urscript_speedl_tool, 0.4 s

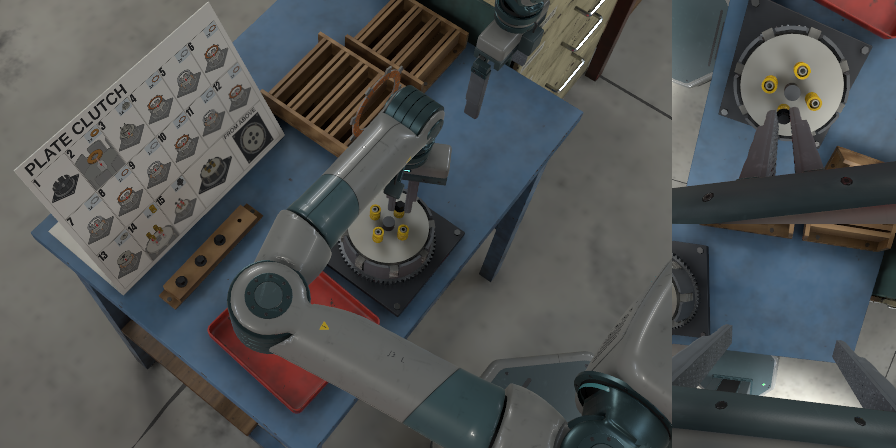R 271 1162 836, 0 100 0, 63 0 77, 128. L 111 1252 657, 0 100 0, -99 0 16, 16. Camera 2140, 0 90 44, 100 0 0

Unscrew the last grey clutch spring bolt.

speedl(in_tool([0.000, 0.000, 0.000, 0.00, 0.00, 0.00]), a=5) # right
rq_move(0) # right
speedl(in_tool([0.001, -0.002, 0.000, 0.00, 0.00, -0.02]), a=5) # left
rq_move(255) # left
